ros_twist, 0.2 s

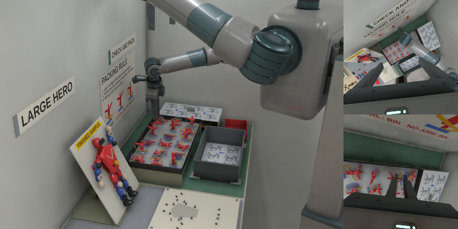R 732 -191 130, 9 -22 -97, 35 -90 24, 19. L 629 -91 585, 0 0 -100, 0 -100 0, 128. Base. Camera -278 1175 907, 51 -75 -41, -82 -57 2

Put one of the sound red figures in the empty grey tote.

right_twist: {linear: {x: -0.206, y: -0.083, z: 0.080}, angular: {x: 0.20, y: -0.01, z: -1.22}}
right_gripper: {position: 0.014}
left_twist: {linear: {x: 0.000, y: 0.000, z: 0.000}, angular: {x: 0.00, y: 0.00, z: 0.00}}
left_gripper: {position: 0.128}
cmd_vel: {linear: {x: 0.000, y: 0.000}, angular: {z: 0.00}}
